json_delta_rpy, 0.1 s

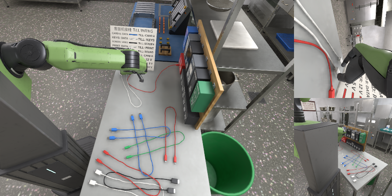R 334 -548 848, 68 -17 -72, 28 96 4, 11, tips 15 29 124, 15 67 125, 7 43 73, -10 40 65. Base. Camera -492 -360 1628, 55 -25 -79, -38 -92 2

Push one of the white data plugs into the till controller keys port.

{"arm": {"position": {"x": 0.8, "y": 0.8, "z": -3.6}, "rotation": {"roll": -0.8, "pitch": -1.0, "yaw": -0.5}, "grip": 0.10, "thumb": {"thumb_x": 0.0, "thumb_y": -6.7, "thumb_z": 1.4}, "index": {"index_x": 0.0, "index_y": 4.3, "index_z": 1.7}, "middle": {"middle_x": 0.0, "middle_y": 0.1, "middle_z": 1.6}, "ring": {"ring_x": 0.0, "ring_y": 0.0, "ring_z": 1.9}}}
